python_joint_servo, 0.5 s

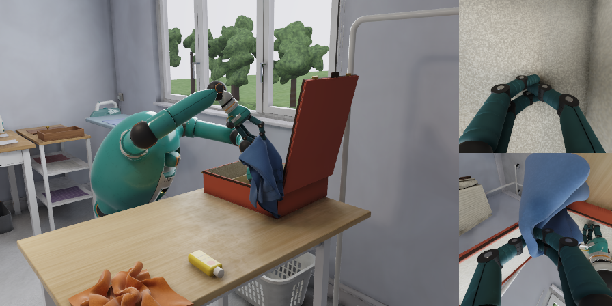R joints 121 84 -57 97 -92 80 60, 627 -263 327, 63 17 -76, -76 31 -57, 3, tips 0 -18 144, 12 0 145, -12 4 148. L joints 105 31 -65 83 -116 79 -45, 598 -64 18, 32 -18 -93, -49 -87 0, 0, tips 0 -5 139, 12 -2 145, -12 10 137. Torso joints 355. Base. Camera 909 -1606 624, -27 93 -25, 96 28 -1
right.servo_j([2.119, 1.467, -0.998, 1.701, -1.599, 1.391, 1.039])
right.gripper.move(0.003)
right.move_thumb(0.000, -0.018, 0.144)
right.move_index(0.012, 0.000, 0.145)
right.move_middle(-0.012, 0.004, 0.148)
left.servo_j([1.834, 0.537, -1.141, 1.452, -2.030, 1.384, -0.789])
left.gripper.move(0.000)
left.move_thumb(0.000, -0.005, 0.139)
left.move_index(0.012, -0.002, 0.145)
left.move_middle(-0.012, 0.010, 0.137)
torso.move(0.355)
base.move(0.000, 0.000, 0.000)

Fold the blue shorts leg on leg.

right.servo_j([2.122, 1.466, -0.994, 1.696, -1.597, 1.390, 1.036])
right.gripper.move(0.000)
right.move_thumb(0.000, 0.007, 0.132)
right.move_index(0.012, -0.019, 0.134)
right.move_middle(-0.012, -0.020, 0.134)
left.servo_j([1.811, 0.527, -1.162, 1.433, -2.043, 1.367, -0.795])
left.gripper.move(0.001)
left.move_thumb(0.000, -0.001, 0.143)
left.move_index(0.012, -0.001, 0.145)
left.move_middle(-0.012, 0.001, 0.145)
